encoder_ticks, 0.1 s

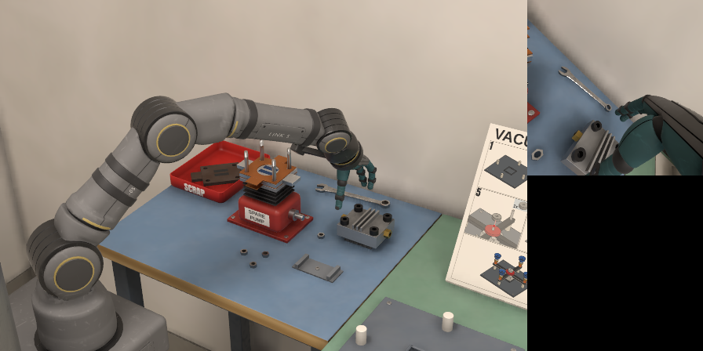R joints 28 39 -2 73 27 39 -43, 592 -229 920, -2 1 -100, 100 -5 -2, 81, tips 13 -11 103, 18 90 104, 4 90 105. Torso joints 489. Camera -676 -940 1847, 69 50 -52, 57 -82 -4
2363,2490,2025,2876,2355,2489,1563,81,13,-11,103,18,90,104,4,90,105,489

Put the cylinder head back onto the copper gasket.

2416,2565,2062,2814,2380,2489,1477,81,13,-11,103,18,90,104,4,90,105,489
